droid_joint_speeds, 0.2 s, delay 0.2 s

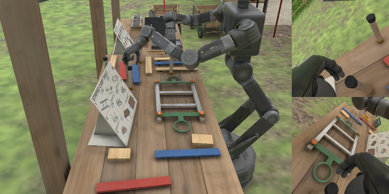R joints 49 52 -45 113 96 -79 -41, 377 -168 988, 0 1 -100, -1 100 1, 42, tips 15 18 125, 24 75 125, 6 75 125, -10 40 66, -22 39 60. L joints 63 4 -43 66 17 -86 41, 641 53 991, -1 1 -100, -100 -10 1, 42, tips 15 -18 125, 23 -75 125, 7 -76 125, -10 -40 66, -21 -39 60. Torso joints 346. Base. Camera 537 1707 1717, 1 -86 -51, -100 -1 -1

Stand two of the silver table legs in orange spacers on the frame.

[-0.02, 0.02, 0.01, -0.03, 0.01, 0.01, -0.05, 0.56, 0.000, 0.000, 0.000, 0.000, 0.000, 0.000, 0.000, 0.000, 0.000, 0.000, 0.000, 0.000, 0.000, 0.000, 0.000, 0.03, -0.07, -0.01, -0.15, -0.04, 0.05, 0.06, 0.56, 0.000, 0.000, 0.000, 0.000, 0.000, 0.000, 0.000, 0.000, 0.000, 0.000, 0.000, 0.000, 0.000, 0.000, 0.000, 0.000, 0.000, 0.000, 0.00]
